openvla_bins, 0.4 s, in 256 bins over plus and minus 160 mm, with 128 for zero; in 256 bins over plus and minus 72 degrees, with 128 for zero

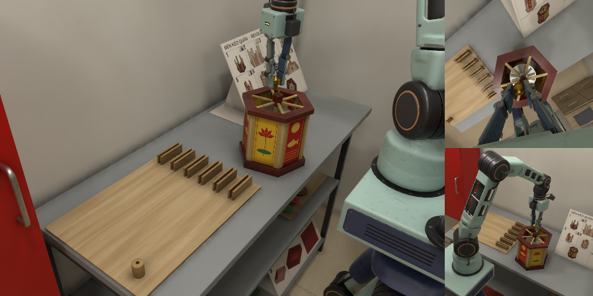R 143 -189 1064, -4 84 54, 82 -28 49, 26. Base. Camera 1501, 4 -84 -55

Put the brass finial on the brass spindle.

138 126 130 128 126 127 33 128 128 128
